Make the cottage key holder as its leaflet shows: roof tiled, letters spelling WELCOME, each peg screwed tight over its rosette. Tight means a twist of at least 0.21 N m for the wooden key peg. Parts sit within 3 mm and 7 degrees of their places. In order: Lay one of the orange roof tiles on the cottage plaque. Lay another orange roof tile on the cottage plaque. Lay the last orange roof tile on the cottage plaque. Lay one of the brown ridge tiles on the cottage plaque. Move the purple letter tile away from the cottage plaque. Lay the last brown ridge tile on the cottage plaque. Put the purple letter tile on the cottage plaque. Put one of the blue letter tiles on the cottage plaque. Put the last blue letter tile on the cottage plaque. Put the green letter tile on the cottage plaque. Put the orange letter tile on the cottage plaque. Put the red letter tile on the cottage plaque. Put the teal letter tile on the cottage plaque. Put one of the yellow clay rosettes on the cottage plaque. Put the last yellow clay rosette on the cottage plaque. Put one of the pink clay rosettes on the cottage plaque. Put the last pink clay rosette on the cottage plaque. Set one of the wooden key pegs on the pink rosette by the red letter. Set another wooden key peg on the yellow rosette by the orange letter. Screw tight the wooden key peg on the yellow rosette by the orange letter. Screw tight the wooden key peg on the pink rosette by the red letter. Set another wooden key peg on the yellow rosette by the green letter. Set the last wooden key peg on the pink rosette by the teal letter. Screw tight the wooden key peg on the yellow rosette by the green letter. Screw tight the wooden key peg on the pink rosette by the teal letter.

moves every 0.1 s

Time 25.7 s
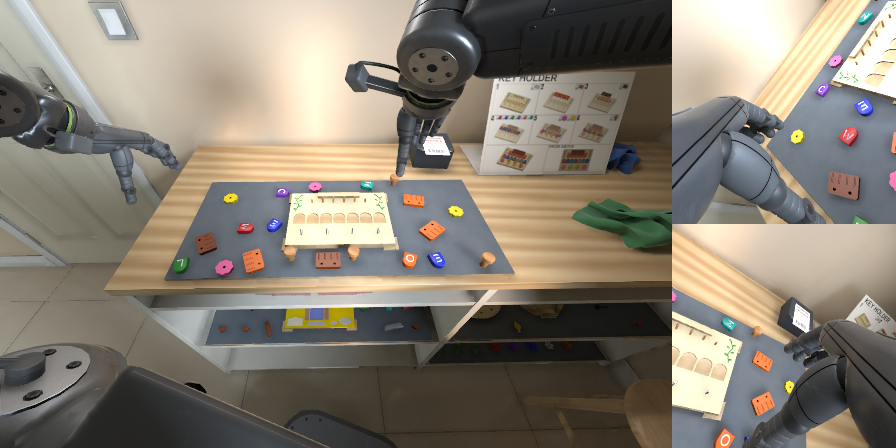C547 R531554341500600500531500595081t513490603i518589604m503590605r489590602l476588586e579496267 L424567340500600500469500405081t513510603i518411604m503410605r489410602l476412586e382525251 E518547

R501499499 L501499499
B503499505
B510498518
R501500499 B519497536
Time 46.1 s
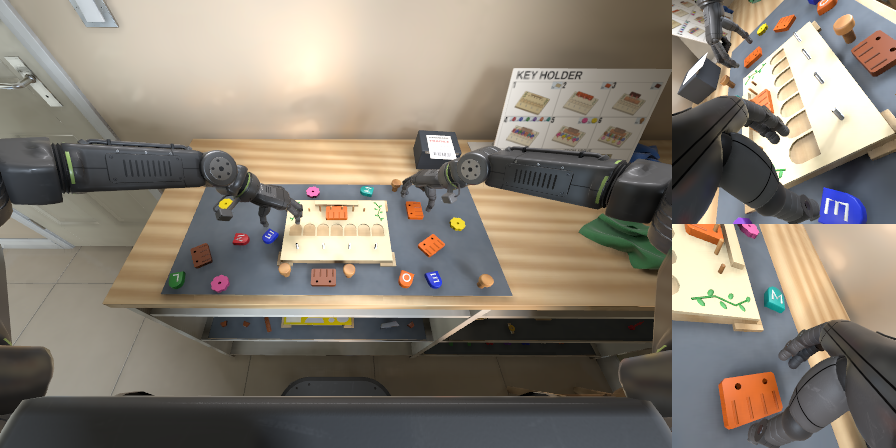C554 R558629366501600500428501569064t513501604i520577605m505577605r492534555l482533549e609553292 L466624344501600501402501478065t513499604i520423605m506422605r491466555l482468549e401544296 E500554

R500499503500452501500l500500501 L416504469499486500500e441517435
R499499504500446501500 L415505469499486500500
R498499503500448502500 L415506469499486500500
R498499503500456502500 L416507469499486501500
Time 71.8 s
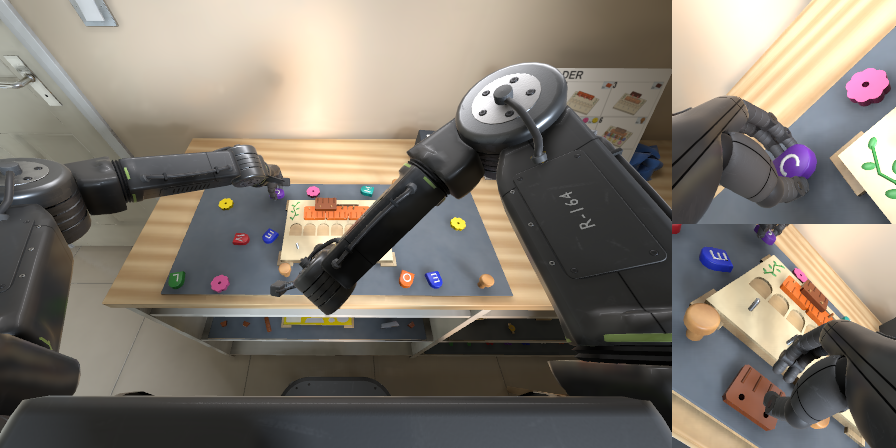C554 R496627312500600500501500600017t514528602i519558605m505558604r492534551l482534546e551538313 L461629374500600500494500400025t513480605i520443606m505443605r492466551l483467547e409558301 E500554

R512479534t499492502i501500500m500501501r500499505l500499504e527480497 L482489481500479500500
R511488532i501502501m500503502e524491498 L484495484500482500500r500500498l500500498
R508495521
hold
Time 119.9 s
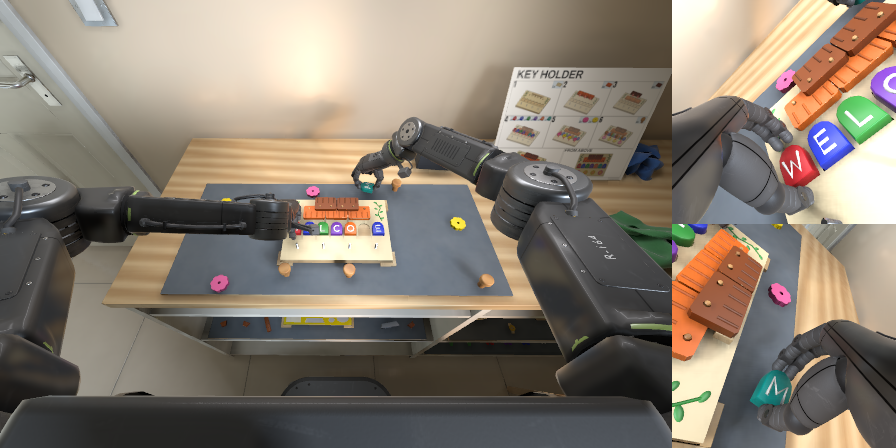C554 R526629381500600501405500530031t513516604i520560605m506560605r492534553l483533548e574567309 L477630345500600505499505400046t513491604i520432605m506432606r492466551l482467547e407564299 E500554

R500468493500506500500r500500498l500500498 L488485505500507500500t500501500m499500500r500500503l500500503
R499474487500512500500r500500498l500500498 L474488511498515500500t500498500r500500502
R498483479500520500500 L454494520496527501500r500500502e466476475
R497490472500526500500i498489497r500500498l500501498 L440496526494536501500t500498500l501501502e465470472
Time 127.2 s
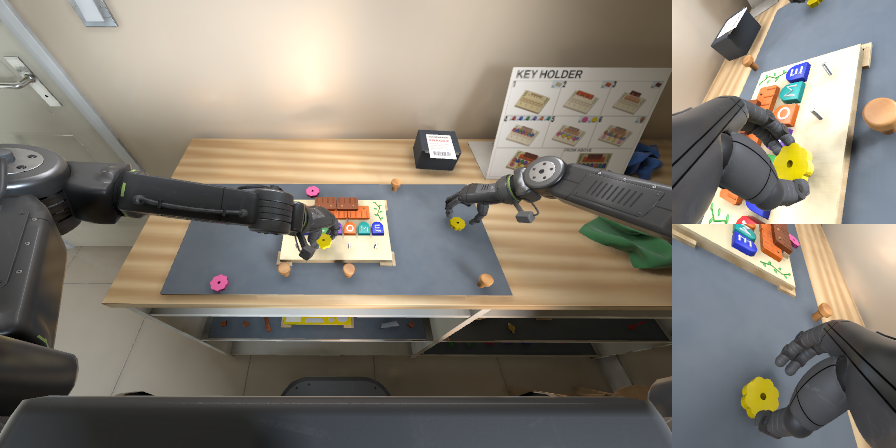C554 R585629351499600500415499552044t513511604i520568605m506568605r492534556l482533550e622555275 L496625331500600500428500430032t513483604i520438605m505438605r492465547l482465542e409554302 E500554

hold
R500499499
hold
hold
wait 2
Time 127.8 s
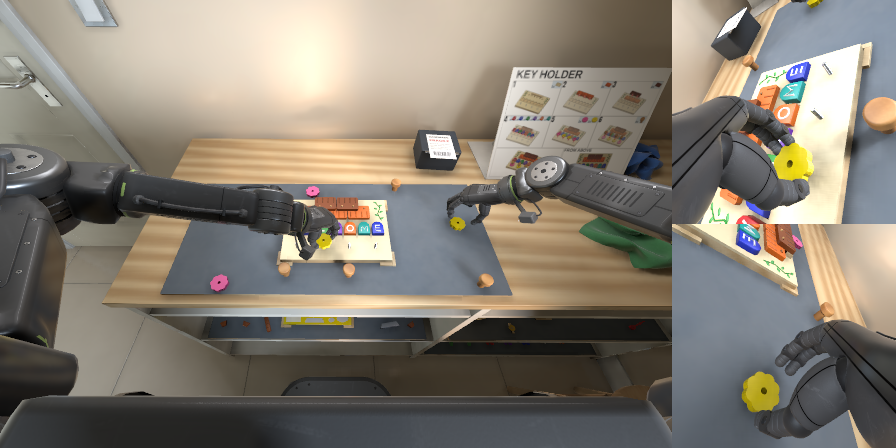C554 R585629351499600501414499551044t513511604i520568605m506568605r492534556l482533550e622556275 L496625331500600500428500430032t513483604i520438605m505438605r492465547l482465542e409554302 E500554

R498499499 L498500499
hold
hold
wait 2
R499500499500500499500t500496500i500504500m500505500 L499500499
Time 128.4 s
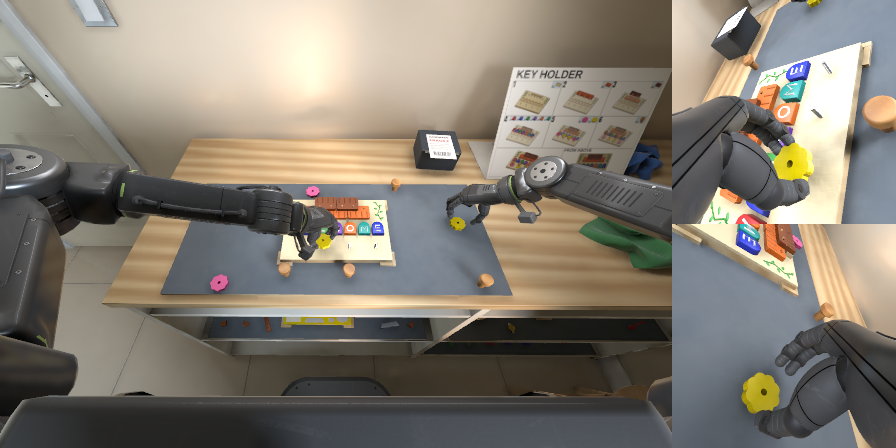C554 R585629351499600501414499551044t513511604i520568605m506568605r492534556l482533550e622556275 L495625331500600500428500430032t513483604i520438605m505438605r492465547l482465542e409554302 E500554

R498502500499500499500 L499501498500501500500
R497504500 L498502498
R497505500 L498504498
R498506499i500501500 L499505499501501500500
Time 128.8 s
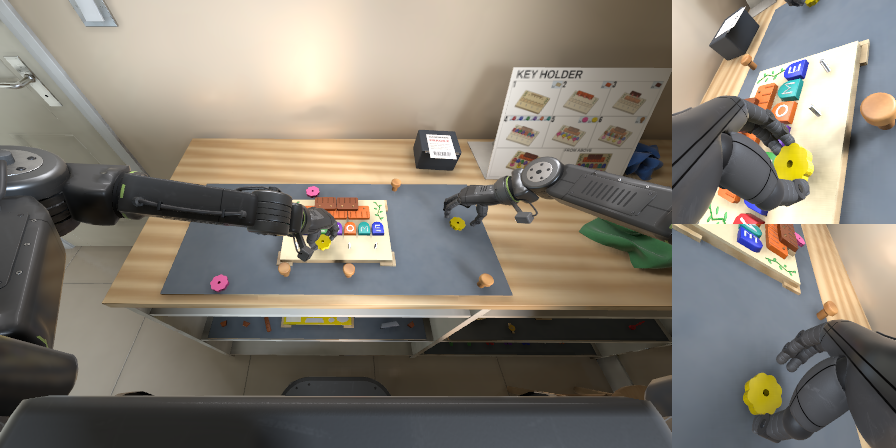C554 R585631351500600500414500551052t513507604i520571605m506572605r492534556l482533550e621556276 L495625331500600500428500431032t513483604i520438605m505438605r492465547l482465542e409555302 E500554

R499506499 L499506499
R500506499 L500507499
R499505499 L499507499
R499505499 L499507499
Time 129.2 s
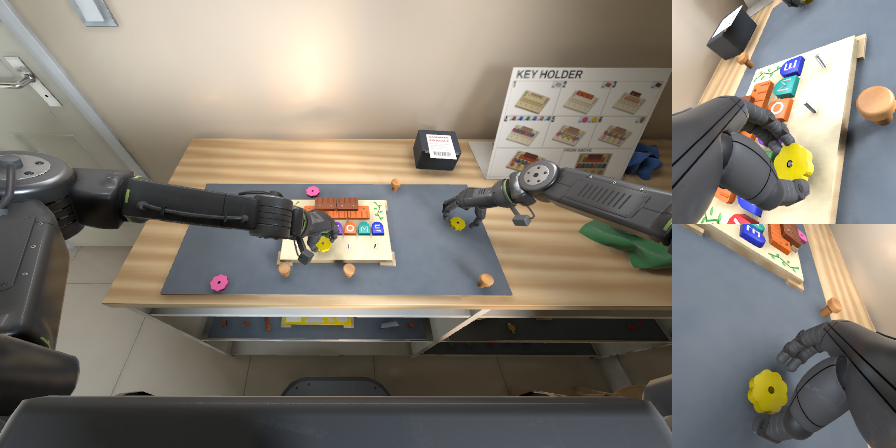C554 R585633351500600499414500551053t513507604i520572605m506572605r492534556l482533550e621557276 L495628331500600500427500431032t513483604i520438605m505438605r492465547l482465542e409557302 E500554

R499505499 L499506499
R499504499 L499506499
L500506499
L499505499
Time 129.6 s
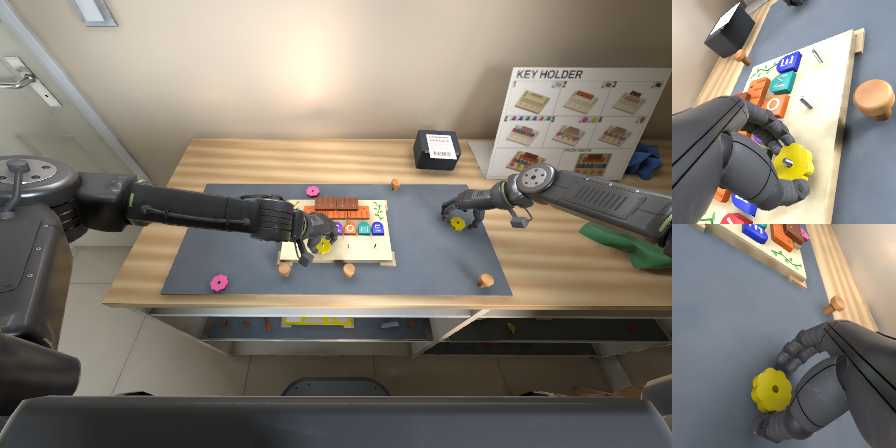C554 R585635351500600500414500551053t513507604i520572605m506572605r492534556l482533550e620558277 L495630331500600500427500431032t513483604i520438605m505438605r492465547l482465542e409558302 E500554

hold
L499501499
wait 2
R500500499501499500500t500506500i500494500m500494500 L499500499499499499500t501488498i499505499m500506499
R500500498t500512500i500488500m500489500 L499500499499498499500t501500500i500500501m500501500
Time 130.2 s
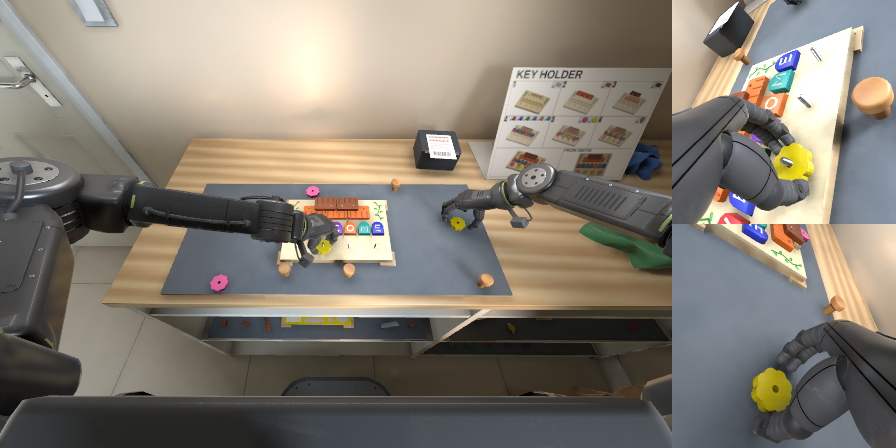C554 R585635352500600500414500551052t513507604i520572605m506572605r492534556l482533550e620558277 L495631331500600500427500431032t513483604i520438605m505438605r492465547l482465542e409559302 E500554

Rt500512500i500488500m500488500 L499500499499499499500t500501500i500499500m500499500
R499499498500499500500t500502500i500499500m500499500 L499500499500501500500t500501500i500499500m500498500
Rt501508499i499497500m500498499r500500499l500500499 Lt500501500i500498500m500498500
Rt501517496i499493498m499494497r500500497l500500498 L499499499t500502500i500497500m500497500
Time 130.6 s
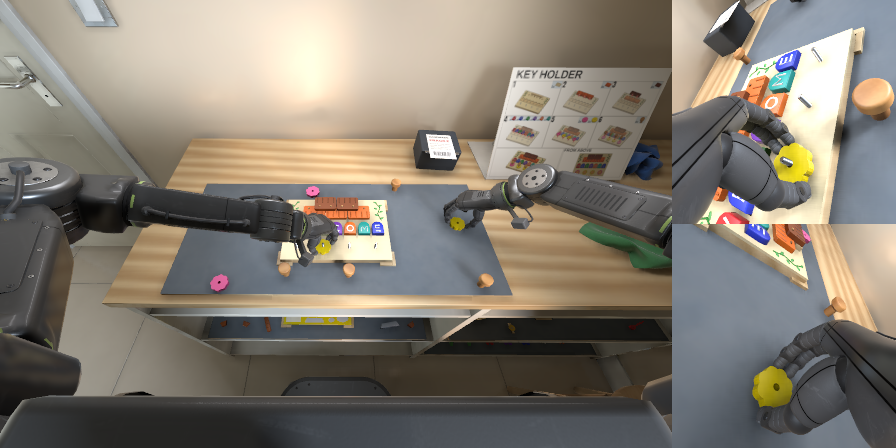C554 R585635351500600500413500550036t513515605i520564605m506564605r492534555l482533550e620558277 L495631331500600500428500431037t513485605i520436605m505436605r492465547l482465542e409559302 E500554

R499497499t502521495i499489498m499490497 L500496499t500510500i500490500m500491500r500501503l500501503
R497493499t501519495l500500498 L500491499i500488500m500489500
R487488496500501500500t501521494i499487497m500489497r500500498l501500498e501490500 L500483499t500506500i500494500m500494500r500502504l500501505
R474484492500503500500t501514497i499490498m500493498r500500498 L496479498i499500500m500499500r500501505l500501502
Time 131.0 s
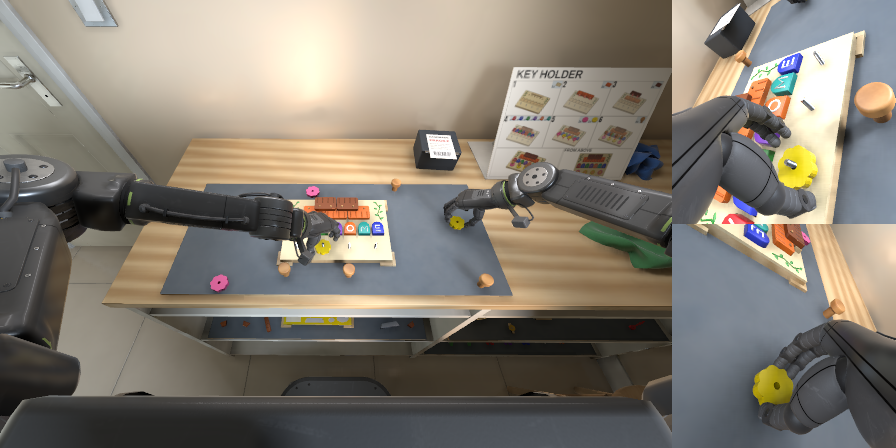C554 R584634351500600500413500550032t513518604i520563605m505562605r492534553l482533548e621557276 L495629331500600500427500431055t513493605i520426605m505426605r492466550l482466545e409557302 E500554

R454483486500505500500r500500498l500500498 L482481492500502499500i500502500m500502500l500500501
R439483482500507500500t501517496i499490498m500492498r500500498l500500498 L464486486500504499500l500500501
R429483479500507500500t502519495i498489498m500491498r500500498e492478513 L442493478500506500500i500501500r500500501e451483461
R425483477500507500500t502522494i498487497m500490497r500500498l500501498e487479519 L428496473500508500500r500500501
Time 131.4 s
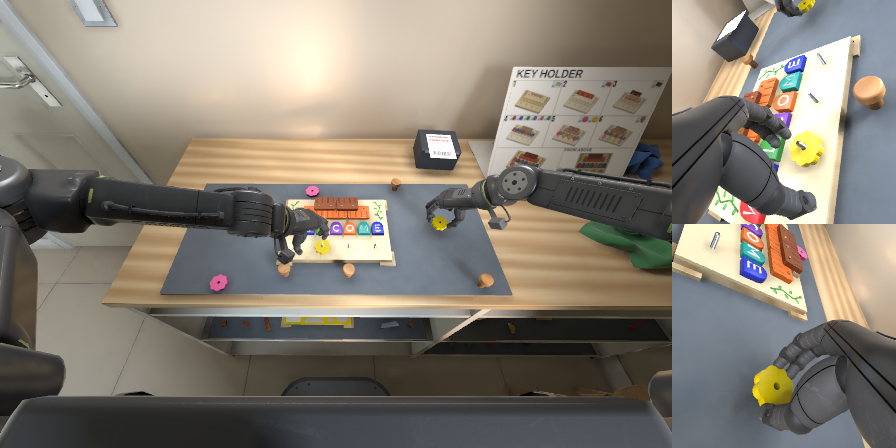C554 R567628347501600500417501555032t513517604i520562605m505562605r492534550l482533545e620551277 L486623328501600500425501434054t513494605i520428605m505428605r492467554l481467548e399553296 E500554

R424484476500507501500r500501498e484485523 L419499469499509500500l501501502
R425486477500508501500 L417500468499510500500e444495421
R425490477500508501500r500501499l500501499 L417502467499510500500e451503411
R425494478500508501500 L419505468499510500500e461512408
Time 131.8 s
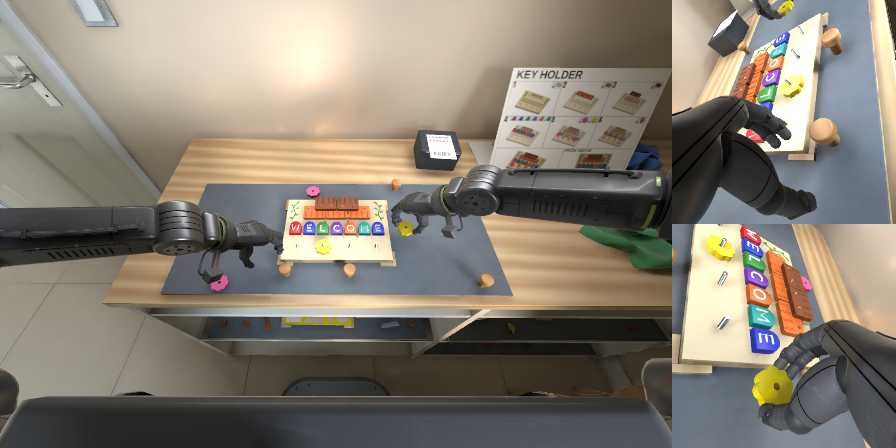C554 R543624340501600500421501562032t513517604i520562605m505562605r492534548l482535544e615548285 L460623318501600500419500442054t513494605i520428605m505428605r492467555l482468550e381549272 E500554

R424497477501508501500 L427512471500509500500
R426500478501508501500 L438519475500507500500
R437502481501508501500m500490498r500501499 L459518483
R451505486
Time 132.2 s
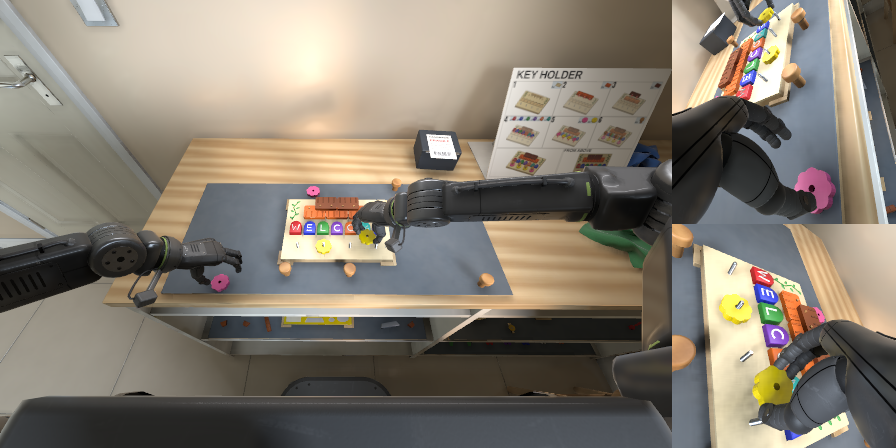C554 R520624333501600500427501568032t513517604i520562605m505562605r492535548l482535543e604553297 L439628311501600500414501449054t513494605i520428605m505428605r492467555l482468550e375553249 E500554

R470504491500504501500 L493504497499501501500
hold
Rt501515497i499491499m500494498r499501500
hold
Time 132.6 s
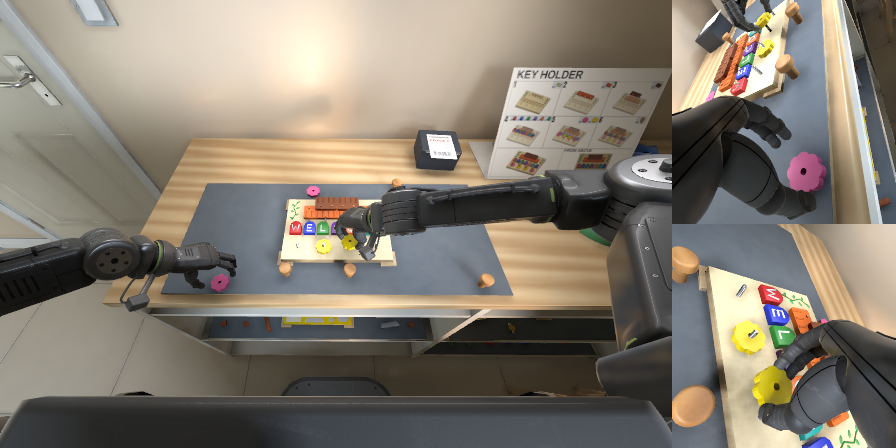C554 R512625331501600500430501571032t513517604i520562605m505562605r492536547l482535543e599557300 L437629310501600500414500450054t513494605i520428605m505428605r492467555l482468550e374553248 E500554

hold
hold
hold
hold
R502500499 L502499499
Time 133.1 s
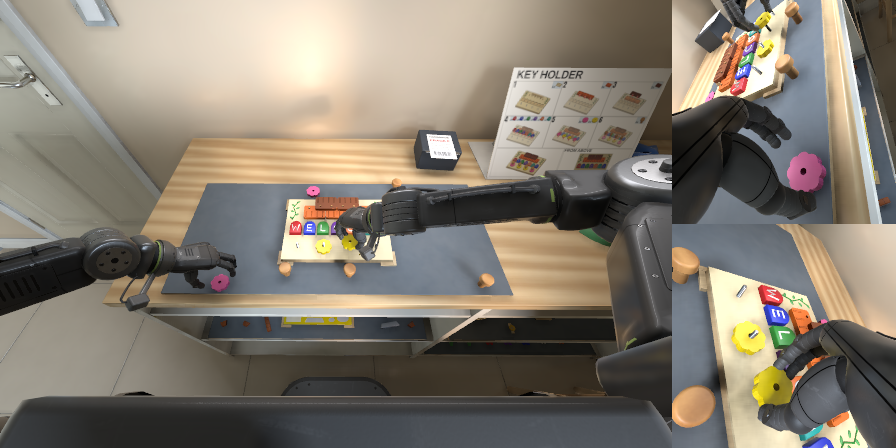C554 R512625331500600500429500571033t512517604i520562606m505562605r491536547l482535543e599557300 L437629310500600500414500450054t513494605i520428605m505428605r492467555l482468550e374553248 E500554

hold
R502500499
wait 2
R501500500
R501501501501499501500
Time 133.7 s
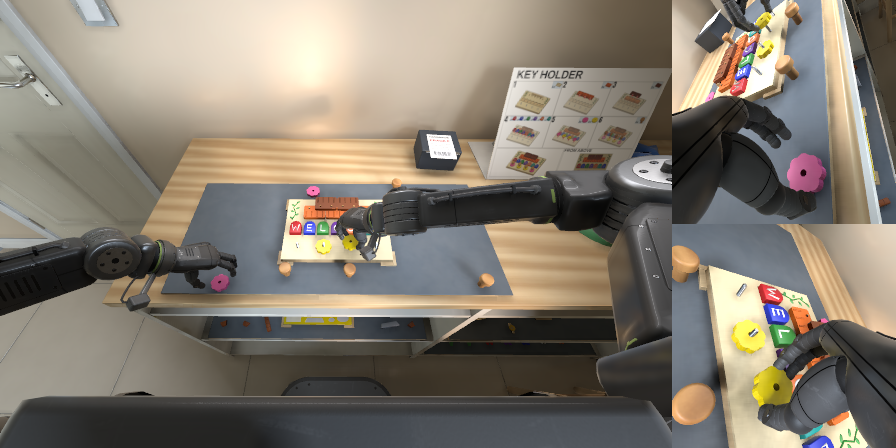C554 R512625331500600500429500571033t512517604i520562606m505562605r491536547l482535543e599557300 L437629310500600500414500450054t513494605i520428605m505428605r492467555l482468550e374553248 E500554

R501502501
R501504500
R501505499
R500506499
